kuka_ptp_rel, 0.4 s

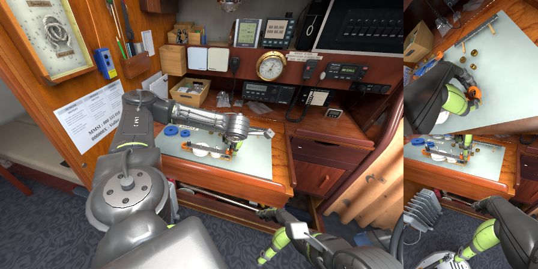R joints 24 -6 -44 119 -146 100 -145, 282 141 63, -42 30 -86, 73 67 -12, 96, tips 15 -12 123, 21 106 124, 4 106 125, -13 107 122, -28 104 102. L joints 85 79 -96 119 47 -84 97, 428 427 54, 0 0 -100, -62 -78 0, 25, tips 15 -27 124, 23 -66 125, 6 -67 125, -10 -43 56, -22 -42 51. Torso joints 351. Base. Head 59 38. Camera 65 77 532, 40 67 -62, 86 -51 0

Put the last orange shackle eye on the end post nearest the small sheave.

L: PTP_REL {A1 -0.16, A2 -0.03, A3 -0.07, A4 -0.08, A5 -0.14, A6 0.16, A7 0.09}
L: GRIP(9.6)
L: SET_thumb({thumb_x -0.6, thumb_y 3.0, thumb_z 1.0})
L: SET_middle({middle_x 0.0, middle_y -1.8, middle_z 0.8})
